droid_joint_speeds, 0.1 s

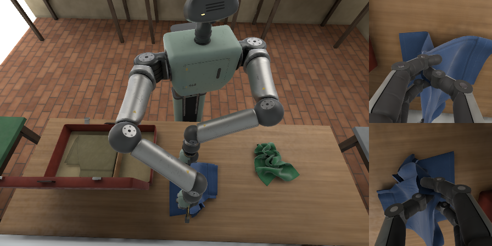R joints 99 23 -122 86 -67 8 -103, 577 -185 143, 0 -9 -100, -26 -96 9, 1, tips 0 -3 141, 23 -6 140, 0 15 148, -23 5 145. L joints 97 -10 -112 95 -64 4 90, 386 -133 145, -1 -5 -100, 25 97 -5, 0, tips 0 -3 139, 23 8 139, 0 -16 148, -23 0 143. Torso joints 823. Base. Camera 700 -230 1100, -50 12 -86, 23 97 1

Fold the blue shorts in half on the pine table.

[-0.14, -0.06, -0.11, -0.14, 0.02, -0.04, -0.08, 1.00, 0.000, 0.000, 0.000, 0.000, 0.000, 0.000, 0.000, 0.000, 0.000, 0.000, 0.000, 0.000, -0.19, -0.18, -0.13, -0.27, 0.08, -0.08, -0.07, 1.00, 0.000, 0.000, 0.000, 0.000, 0.000, 0.000, 0.000, 0.000, 0.000, 0.000, 0.000, 0.000, 0.000, 0.000, 0.000, 0.00]
